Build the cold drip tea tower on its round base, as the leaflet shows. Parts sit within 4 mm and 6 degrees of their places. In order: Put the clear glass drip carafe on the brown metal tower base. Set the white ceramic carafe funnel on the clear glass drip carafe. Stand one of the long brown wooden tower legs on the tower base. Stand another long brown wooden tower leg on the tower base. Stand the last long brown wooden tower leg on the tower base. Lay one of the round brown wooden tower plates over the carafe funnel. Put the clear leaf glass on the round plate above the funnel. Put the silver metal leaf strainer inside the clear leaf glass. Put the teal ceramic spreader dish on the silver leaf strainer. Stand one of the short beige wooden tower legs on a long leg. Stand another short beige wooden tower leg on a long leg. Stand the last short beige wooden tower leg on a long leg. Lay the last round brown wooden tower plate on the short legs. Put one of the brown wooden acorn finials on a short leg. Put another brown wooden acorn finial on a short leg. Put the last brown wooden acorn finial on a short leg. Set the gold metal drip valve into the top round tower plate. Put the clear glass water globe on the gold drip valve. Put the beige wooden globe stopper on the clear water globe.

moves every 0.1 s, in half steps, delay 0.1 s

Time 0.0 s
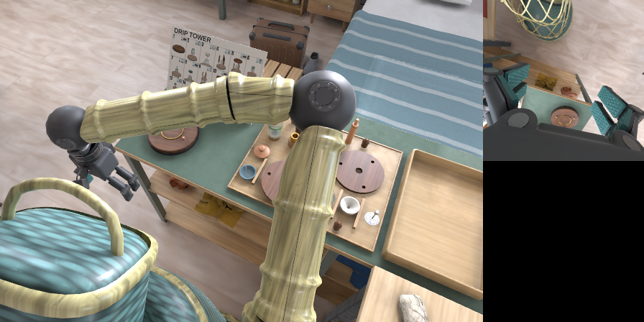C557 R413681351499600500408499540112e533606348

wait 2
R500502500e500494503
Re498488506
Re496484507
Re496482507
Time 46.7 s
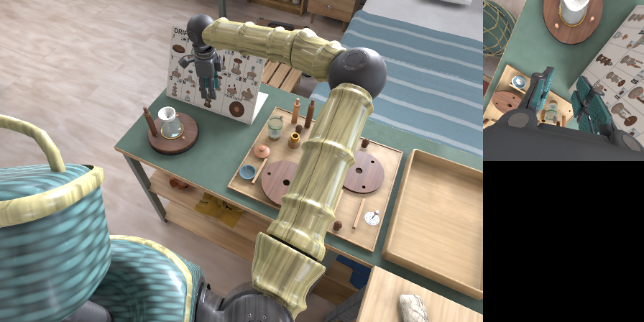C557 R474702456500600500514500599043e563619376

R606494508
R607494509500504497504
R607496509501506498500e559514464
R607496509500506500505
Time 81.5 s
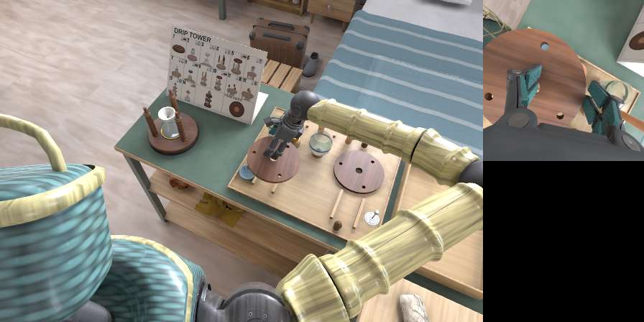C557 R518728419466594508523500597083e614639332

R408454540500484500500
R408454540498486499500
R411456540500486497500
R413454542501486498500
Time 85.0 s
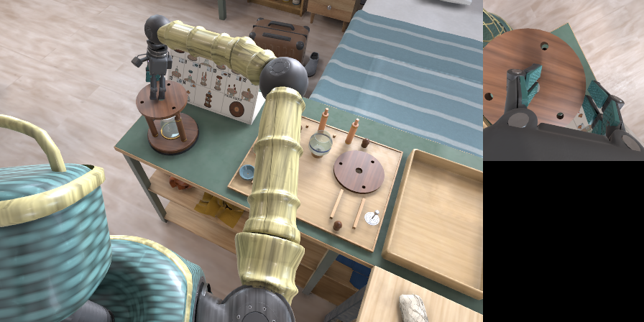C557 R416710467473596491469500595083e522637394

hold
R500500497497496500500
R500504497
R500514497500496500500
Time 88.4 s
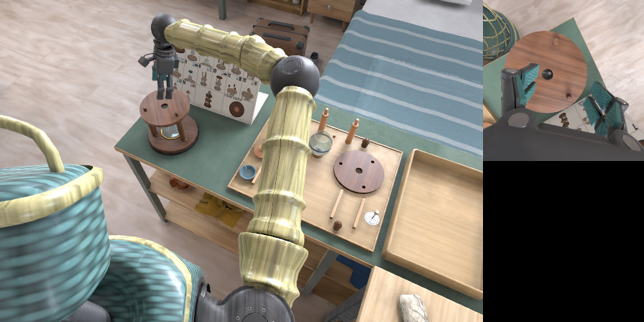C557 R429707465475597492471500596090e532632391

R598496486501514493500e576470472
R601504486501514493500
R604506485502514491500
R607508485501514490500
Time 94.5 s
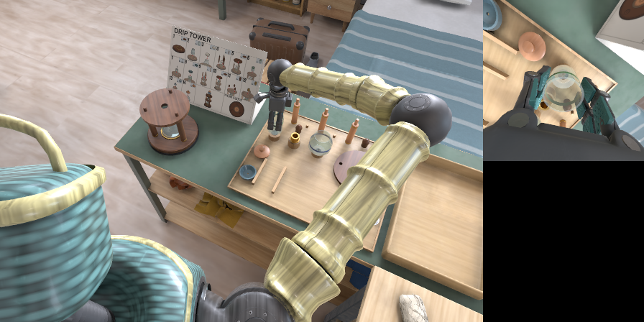C557 R527735451500600500517500599056e591631360

R446428502
R428430502e469470518
R418434504e462472523
R414436503e456472528
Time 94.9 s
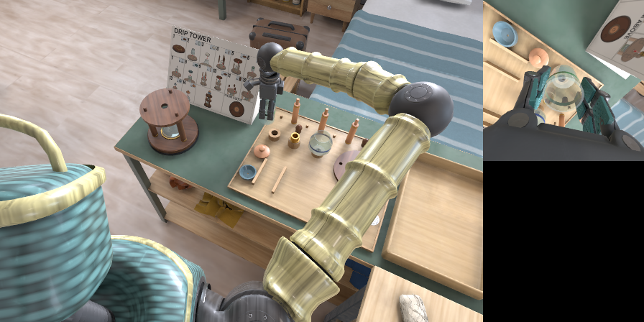C557 R514720452500600500517500599056e584624363

R410438505e450468528
R410442505
R408442504
R409444502
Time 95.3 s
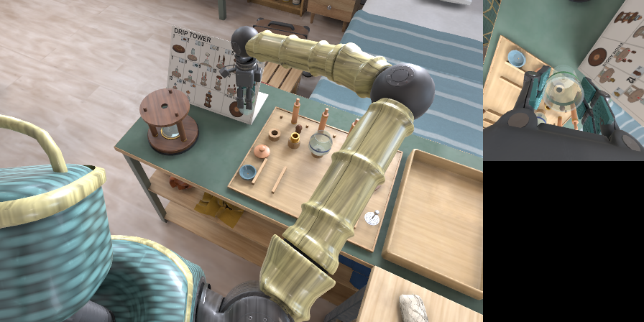C557 R495707453500600500517500599056e573616369

R411444503
R410442505
R408444504
R405448504
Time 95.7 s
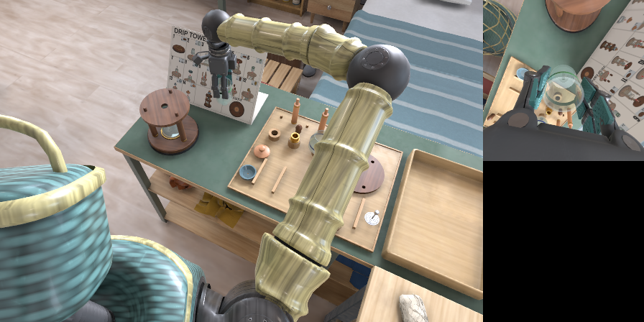C557 R475694454500600500517500599056e559610375

R405450504
R402458504
R400466504
R397478505
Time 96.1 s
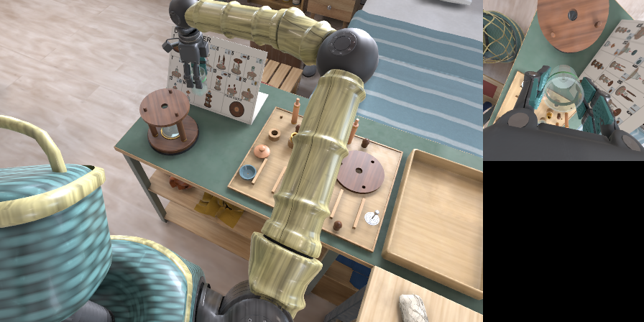C557 R456685455500600499517501599056e547606378

R397488505
R400504504
R410520505
R435538503
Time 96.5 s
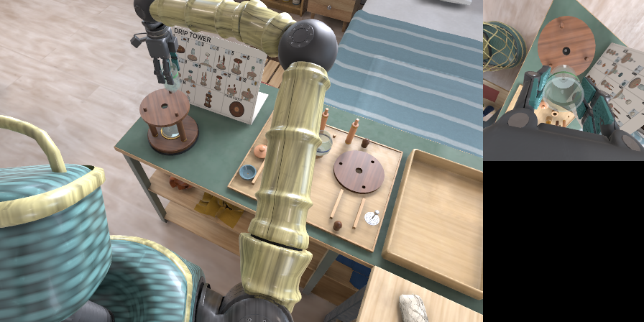C557 R431683456500600499517501599056e524607385

R462550502
R484552500
R497546500
R500536500
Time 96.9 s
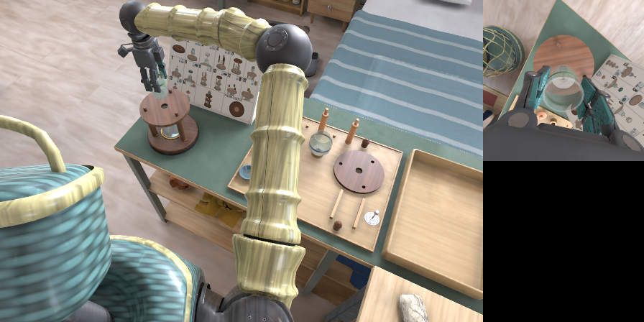C557 R423694456500600500517500599056e519612388

R500526497
R501516498
R503506500
hold
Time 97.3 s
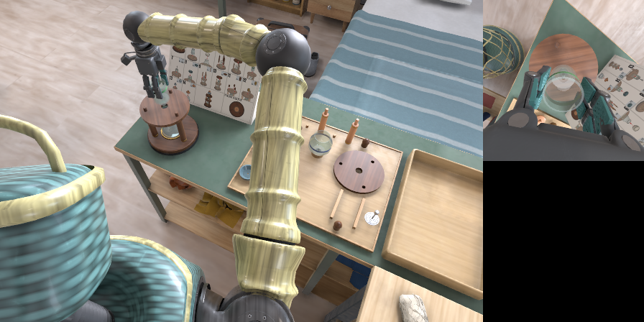C557 R423699456499600500517500599056e519614389

hold
hold
R498500499
hold
hold
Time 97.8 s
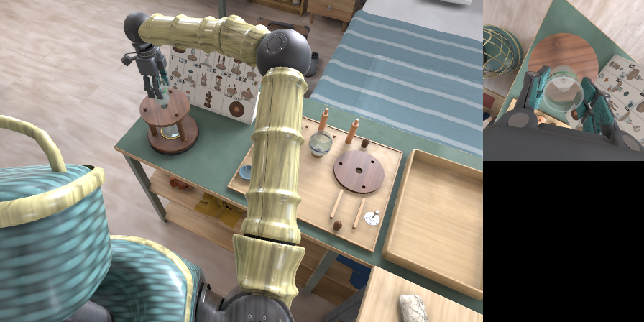C557 R423700456499600500517500599056e519614389

R501500498
hold
hold
hold
R498504499
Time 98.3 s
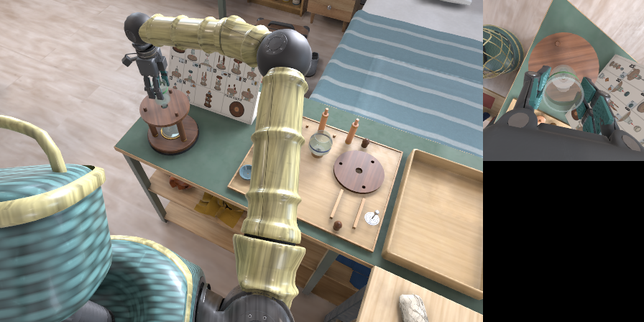C557 R424700456499600500517500599056e520614389

R498510499
R498518499
R497524500
R498528499
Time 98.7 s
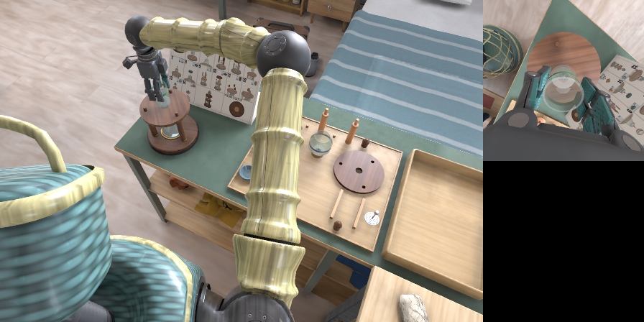C557 R423704456500600500517500599056e519616389

R500526500
R500518500
R500510500
R498504499
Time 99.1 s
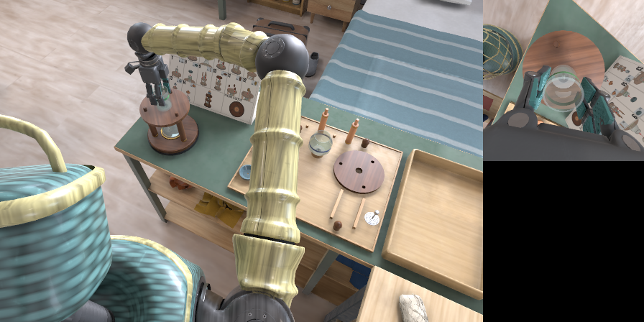C557 R423708456499600500517500599056e519618390

hold
R500502500
hold
hold
R500502500500500500515
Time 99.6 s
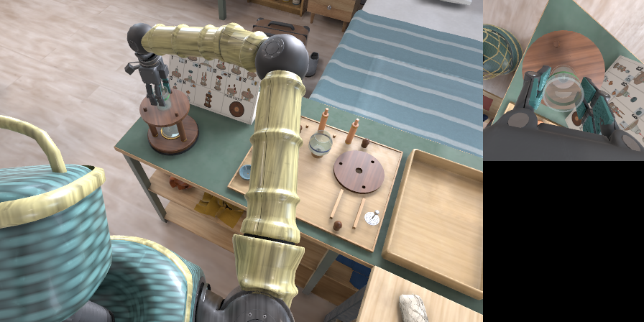C557 R423708456500600500517500599056e519618390

hold
hold
hold
hold
R498496499
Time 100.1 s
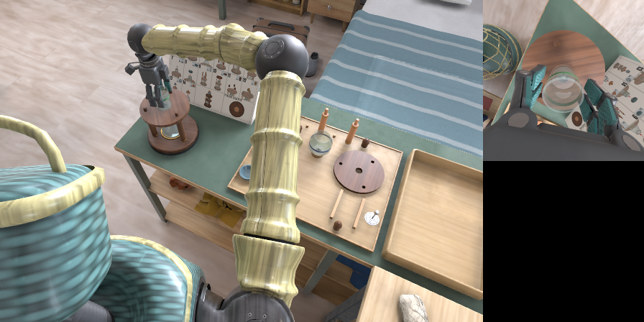C557 R423708456500600500517500599071e519619390

R498490499
R501476498
R501462498
R503446497
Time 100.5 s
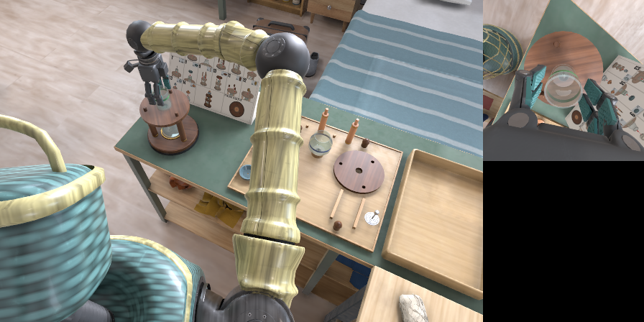C557 R423703456500600500517500599071e519616389

R510438495
R534448481500504503500
R561466468500508506497
R582488459501510508500
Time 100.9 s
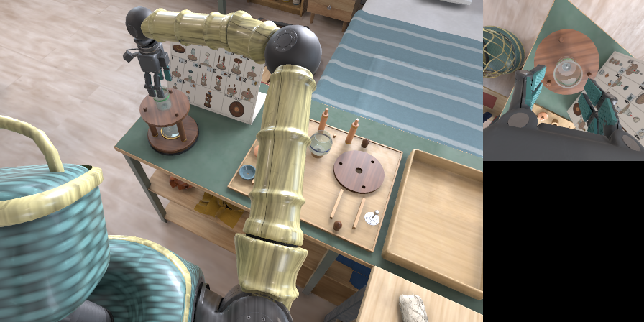C557 R431693452497600501520500598071e529609385

R588506454501510511500
R591516451501510511500
R594514451502512510500
R598514449502512510500
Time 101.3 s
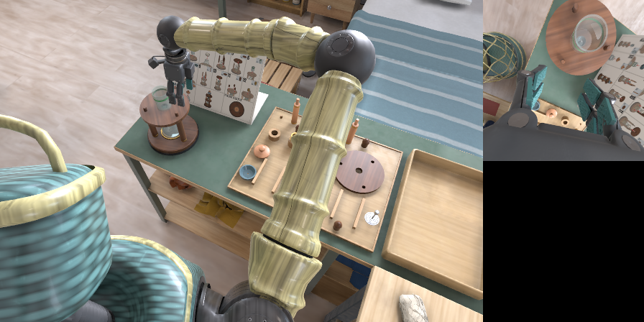C557 R451695442489599504528499596068e555608376

R598516449501512508500
R595516452502512510500
R594516451502512510496
R595516449502512510500
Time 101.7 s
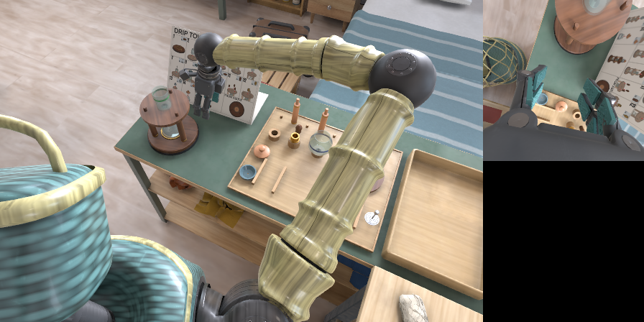C557 R472699431482598507537500593064e579611362

R594514451502512510500
R594514451504512508500
R594514451504512508500
R595514449504512508500
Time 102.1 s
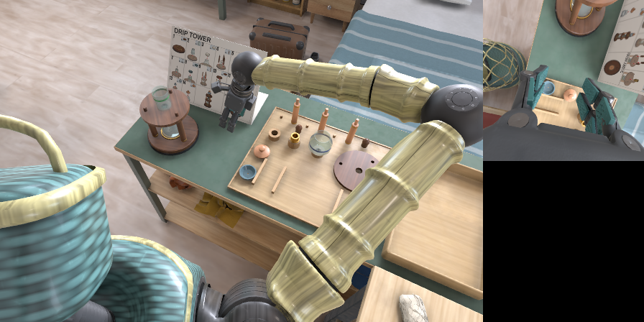C557 R494702420476596513546500589064e601617343

R594514451504510508497
R594516451504510508500
R592514452504512508500
R594514451504512508500
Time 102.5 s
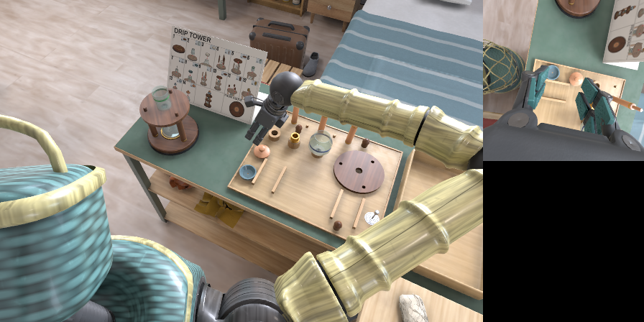C557 R515705409470594518553500585061e619628319

R594514451505512507500
R594516451505512507500
R592516452506512508497
R594514454506512508500
